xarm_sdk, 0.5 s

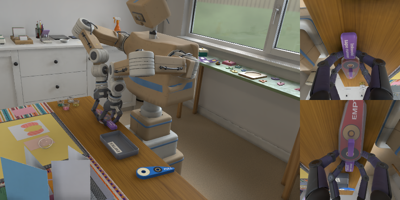R 304 18 23, 0 27 -96, -100 1 0, 55, tips 0 -35 146, 0 36 146. L 304 71 16, 0 -28 -96, 100 -1 0, 25, tips 0 20 145, 0 -21 146. Base. Camera 825 1103 620, -55 -75 -38, -82 56 8
right.set_servo_cartesian([303.9, 17.6, 22.9, -180.0, 15.9, -90.5])
right.set_gripper_position(368)
right.move_thumb(0.0, -35.1, 145.6)
right.move_index(0.0, 36.0, 146.1)
left.set_servo_cartesian([304.2, 71.1, 15.8, 179.9, 16.4, 89.3])
left.set_gripper_position(166)
left.move_thumb(0.0, 20.5, 144.7)
left.move_index(0.0, -20.8, 145.7)
base.move(0.0, 0.0, 0.0)

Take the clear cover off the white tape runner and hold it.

right.set_servo_cartesian([303.4, 17.8, 49.4, -180.1, 15.9, -90.5])
right.set_gripper_position(268)
right.move_thumb(0.0, -1.0, 133.8)
right.move_index(0.0, -12.1, 126.1)
left.set_servo_cartesian([304.0, 71.5, 6.8, 180.0, 16.1, 89.4])
left.set_gripper_position(65)
left.move_thumb(0.0, -8.9, 129.8)
left.move_index(0.0, 23.0, 119.7)
